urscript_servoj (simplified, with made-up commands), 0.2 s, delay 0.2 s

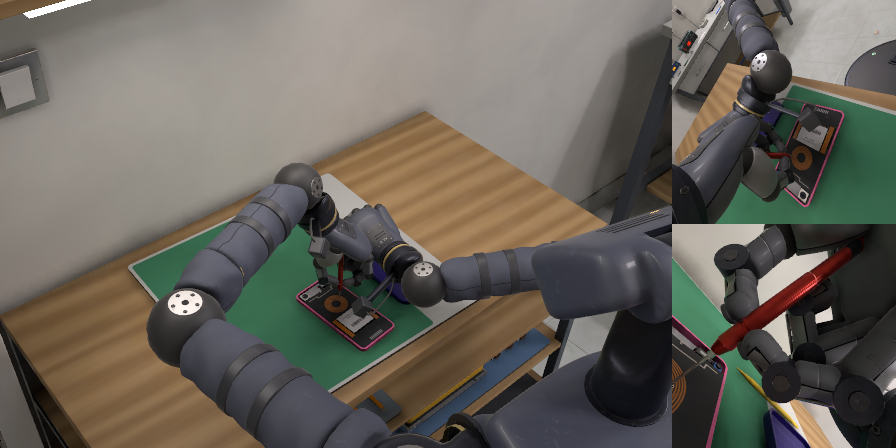R joints 68 18 -91 89 -20 -64 82, 688 13 835, 77 -5 -64, 62 31 73, 0, tips 35 65 102, 21 42 64, 5 40 64, -10 38 59, -22 38 55. L joints 92 30 -93 80 112 -71 -56, 561 85 845, 7 18 -98, 19 96 19, 0, tips 18 -36 107, 19 -57 108, 6 -45 63, -11 -43 56, -22 -42 51. Torso joints 559. Base. Camera -283 470 1796, 69 -31 -66, -39 -92 2
right: servoj([1.1854, 0.3199, -1.5891, 1.5536, -0.3561, -1.1099, 1.4259])
right: rq_move(255)
right: set_thumb([0.035, 0.065, 0.102])
right: set_index([0.021, 0.042, 0.064])
right: set_middle([0.005, 0.040, 0.064])
right: set_ring([-0.010, 0.038, 0.059])
right: set_little([-0.022, 0.038, 0.055])
left: servoj([1.5985, 0.5212, -1.6234, 1.3891, 1.9558, -1.2362, -0.9807])
left: rq_move(255)
left: set_thumb([0.018, -0.036, 0.107])
left: set_index([0.019, -0.057, 0.108])
left: set_middle([0.006, -0.045, 0.063])
left: set_ring([-0.011, -0.043, 0.056])
left: set_little([-0.022, -0.042, 0.051])
set_torso([0.559])
set_base([0.000, 0.000, 0.0000])

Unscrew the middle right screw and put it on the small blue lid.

right: servoj([1.1853, 0.3196, -1.5891, 1.5525, -0.3557, -1.1091, 1.4260])
right: set_thumb([0.034, 0.065, 0.102])
right: set_index([0.021, 0.042, 0.065])
right: set_little([-0.022, 0.037, 0.055])
left: servoj([1.6018, 0.5380, -1.6341, 1.4219, 1.9247, -1.1912, -0.8706])
left: set_thumb([0.018, -0.044, 0.103])
left: set_index([0.020, -0.051, 0.105])
left: set_ring([-0.011, -0.043, 0.055])
left: set_little([-0.021, -0.042, 0.051])
